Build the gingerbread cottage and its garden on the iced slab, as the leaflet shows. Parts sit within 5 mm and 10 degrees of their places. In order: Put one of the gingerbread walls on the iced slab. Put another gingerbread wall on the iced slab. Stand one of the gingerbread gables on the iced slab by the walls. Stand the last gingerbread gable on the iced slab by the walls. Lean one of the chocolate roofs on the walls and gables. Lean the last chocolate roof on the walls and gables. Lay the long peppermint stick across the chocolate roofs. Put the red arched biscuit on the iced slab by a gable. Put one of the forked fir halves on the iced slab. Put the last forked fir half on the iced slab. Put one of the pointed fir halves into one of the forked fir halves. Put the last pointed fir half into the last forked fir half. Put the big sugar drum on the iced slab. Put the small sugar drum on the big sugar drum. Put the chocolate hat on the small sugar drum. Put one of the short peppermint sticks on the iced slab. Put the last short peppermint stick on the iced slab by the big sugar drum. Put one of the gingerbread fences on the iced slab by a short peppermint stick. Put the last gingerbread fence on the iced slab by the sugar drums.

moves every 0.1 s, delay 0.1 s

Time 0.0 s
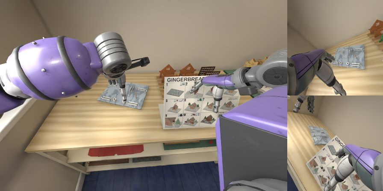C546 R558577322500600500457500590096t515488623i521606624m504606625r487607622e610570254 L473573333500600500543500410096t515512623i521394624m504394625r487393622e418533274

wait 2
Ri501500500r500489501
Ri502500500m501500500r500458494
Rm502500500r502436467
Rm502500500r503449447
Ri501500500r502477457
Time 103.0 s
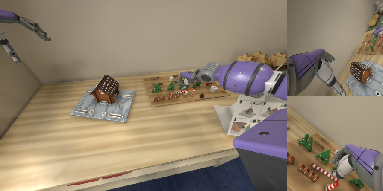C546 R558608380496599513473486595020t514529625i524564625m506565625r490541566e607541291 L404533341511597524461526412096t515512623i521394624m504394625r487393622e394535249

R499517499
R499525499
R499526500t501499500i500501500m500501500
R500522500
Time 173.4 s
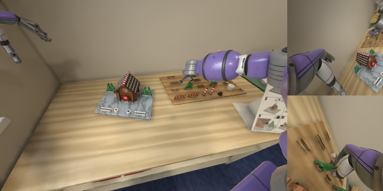C546 R577606392560579513479500598008t515530624i516563626m506543574r490541566e592532308 L404534341511597524461526412096t515512623i521394624m504394625r487393622e394535249

Ri500493500
Rt500504500i501493500
Rt500504500i501493499
Rt500502500i501496499
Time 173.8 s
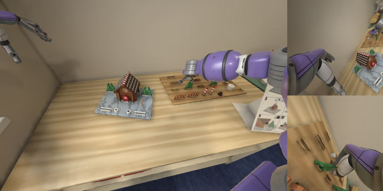C546 R577606392560579513479500598000t515535624i516556626m506543575r490541566e592532308 L404534341511597524461526412096t515512623i521394624m504394625r487393622e394535249

Rt500504499i501494498m500500499
Rt501509497i502491497m500500497r500500498
R500499500t501512495i502488495r500500497
R499489499500499500500t501512496m500500497
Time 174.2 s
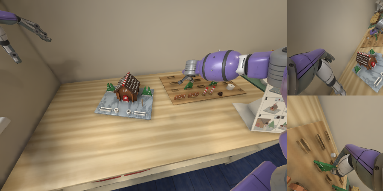C546 R577606392560579513479500598000t515535625i516555626m506543574r490541566e592532308 L404534341511597524461526412096t515512623i521394624m504394625r487393622e394535249

R495479499500498500500t501512496i502487495m500500497r500500497
R479474498500495500500m500500497r500500497e502490499
R462475497500490500500m500500497e497489503
R451478496500487500500m500500497r500501497e494491505
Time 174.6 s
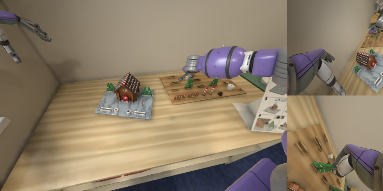C545 R573599392560579515476500597000t515536624i517554626m506544569r490541561e593529307 L404534341511597524461526412096t515512623i521394624m504394625r487393622e394535249

R447480495500486500500e490490507
R447482495500487500500m500500497r500501497
R448482495500487500500
R447484494499486500500t502512497m500500497r500501498
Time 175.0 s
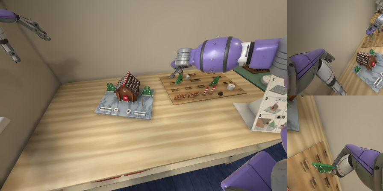C546 R552589390556579527457499590000t515536624i517554626m506544566r490542558e590525309 L404533341511597524461526412096t515512623i521394624m504394625r487393622e394535249

R447482495500486500500
R448483495500486500500e480489511
R448482495500486500500t503511496m500501499r500501499e479486510
R447481495500486500500
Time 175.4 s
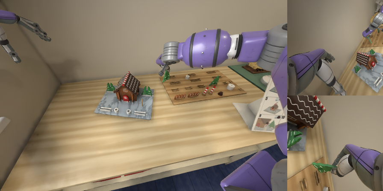C546 R530582388549579537440500580000t515536624i517554626m506544563r490543556e582521314 L404533341511597524461526412096t515512623i521394624m504394625r487393622e394535249

R448482495500486501500
R449484495499486501500
R449482496500486500500e473490509
R449482496500487500500e470488507
